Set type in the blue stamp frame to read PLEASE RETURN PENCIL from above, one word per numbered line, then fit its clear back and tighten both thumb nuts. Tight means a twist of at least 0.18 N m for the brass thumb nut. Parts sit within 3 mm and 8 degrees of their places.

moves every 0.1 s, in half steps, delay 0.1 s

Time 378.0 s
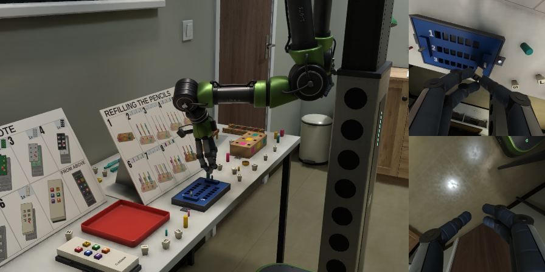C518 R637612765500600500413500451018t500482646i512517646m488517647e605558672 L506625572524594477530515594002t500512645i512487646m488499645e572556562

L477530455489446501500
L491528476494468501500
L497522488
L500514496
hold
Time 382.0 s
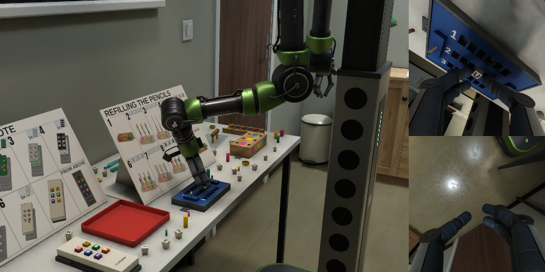C518 R636612765500600500413500451018t500482646i512517646m488517647e605558671 L501635564539589476500526597017t500518645i512483647m488484646e562558564

R425514381496490506500 L511460519
R414514368493490508500 L520450539503504501500
R413516364488490508500 L529446557503506501500
R411516365480492505500 L537452575503508503500
R412518367470492503500 L544462590503508501500
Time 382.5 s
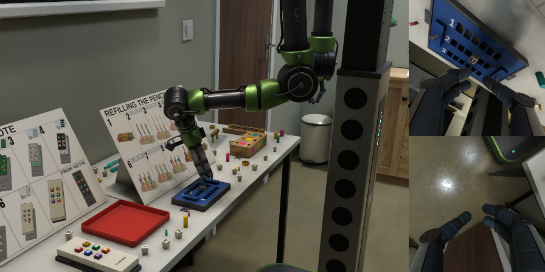C518 R621615742497600497416495445018t500482646i512517646m488517647e602558648 L503628569538589476501525597018t500518645i512483647m488484646e567557563

R416518376464494499500 L548474599503508501500
R425516389461496496500 L548482603505506502500
R434514405464498493500 L549486605505506502500
R440512418466498489500 L549486605505506502500
R446510426472496487500 L550486607505506502500
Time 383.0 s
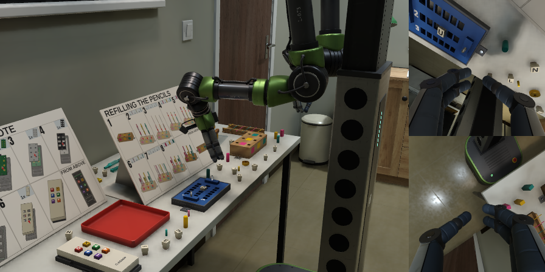C518 R604618717499597475418484444018t500482646i512517646m488517647e608555637 L513622589535590475507524597018t500518645i512483647m488483646e572556556

R451510432476494487500 L550486607505506502500
R455508437480494485500 L548488608505506502500
R458508442484494485500 L548488608504508500500
R460508446489492485500 L544490610504508500500
R463508449493492485500 L539492612504508500500
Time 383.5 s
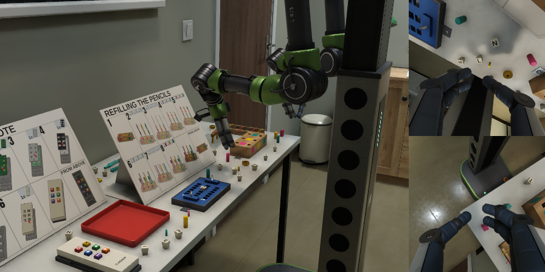C518 R594620702510591459419484444018t500482646i512517646m488517647e615555640 L523619611532591475512522597018t500518645i512483647m488483646e566556550

R463508453499490487500 L531498614505506502500
R461506459504490489500 L524502614505506502500
R460506461508490494500 L518506615505506502500
R464504461513490499500 L513508618505506502500
R470506450521486508500 L506512618505508502500
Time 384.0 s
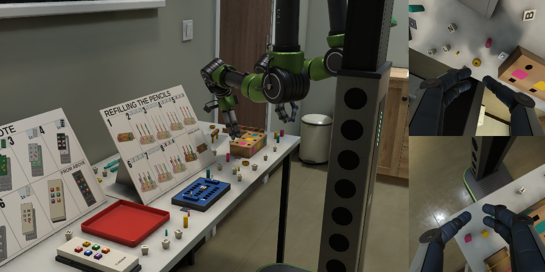C518 R586621693521589461422491438018t500482646i512517646m488517647e620555644 L529619634530592475517520596018t500518645i512483647m488483646e555558558

R473506433533482520500 L501514616
R475506421540478534500 L498516615503508503500
R470504417539478546500 L497518612503508503500
R465504419533478553500 L497522607503508503500
R459508420523480555500 L497530598503506503500
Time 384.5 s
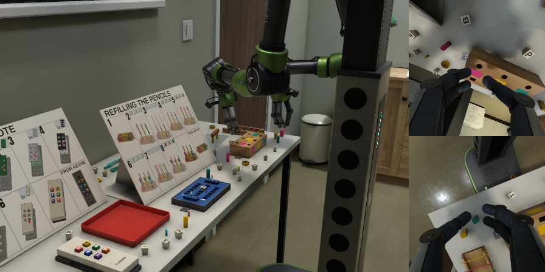C518 R579623680512598485431497427018t500482646i512517646m488517647e640550649 L530622658527593475522519596018t500518645i512483647m488483646e546557577

R458514423517484556500 L496536588503506501500
R458528424514488553500 L496542572503506501500
R465538435510490546500 L497542554504504500500
R478544453508494536500 L497540532
R491540471507496525500 L499530512503502503500
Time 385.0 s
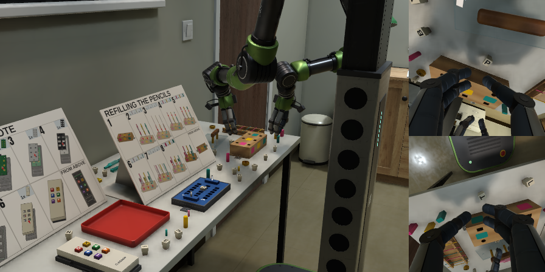C518 R570627666476597500443486419018t500482646i512517646m488517647e650544678 L529630676525593475527518595018t500518645i512483647m488483646e540552595

R500526485 L501518502
hold
L501500497
hold
hold
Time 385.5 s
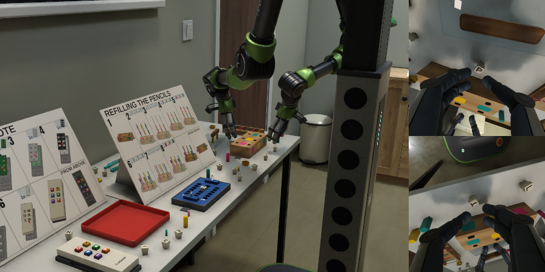C518 R568632663466594503447483417018t500482646i512517646m488517647e645544688 L529634678524594476527517595018t500518645i512483647m488483646e539551598

L501506497499502498500
L501516497501504497500i500501500
L501524497
L499526498
L501518497
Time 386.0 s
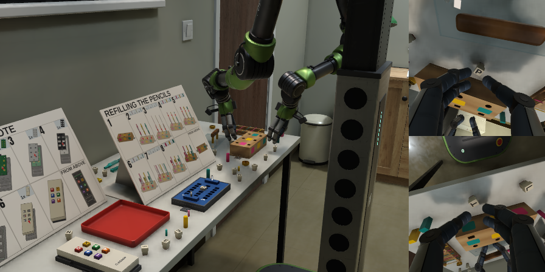C518 R568632663466594503447483417018t500482646i512517646m488517647e645544688 L529636678525594476529517594017t500518645i512483647m488483646e538551599

L501510497
hold
hold
hold
Lt500497500i500504500m500504500
Lt500496500i500505500
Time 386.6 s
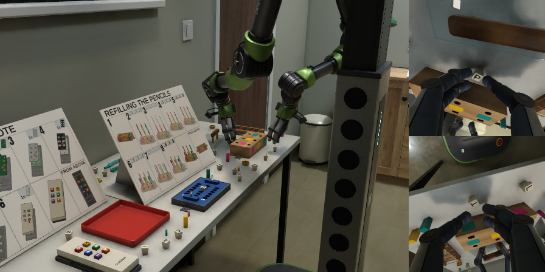C518 R568632663466594503447483417018t500482646i512517646m488517647e645544688 L529638678525594476529517594017t500518645i512484647m488483646e538550600

Li500505500m500505500
L501498497t500496500i500505500m500505500
Lt500498500i500503500m500505500
Lt500501500i500500499m500505500
Li500500499m500505500
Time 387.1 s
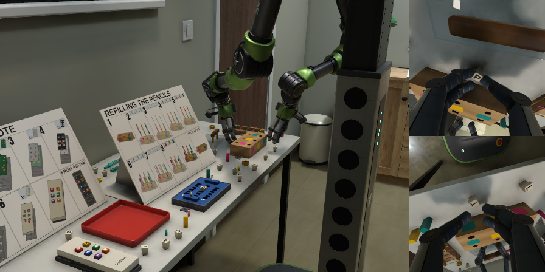C518 R568632663466594503447483417018t500482646i512517646m488517647e645544688 L529638678525594476529517594008t500514646i512488647m488490647e538550600

Lm500505500
Lt500497499i500504499m500501499
Lt500494499i500505499m500501499
hold
Lt500496499
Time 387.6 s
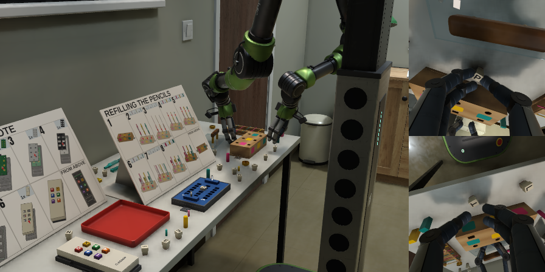C518 R568632663466594503447483417018t500482646i512517646m488517647e645544688 L529638678525594476529517594005t500513645i512488647m488494646e538550600

Lt500496499i500506498
Li500507498m500501500
L501496497
L501486497
L499472494
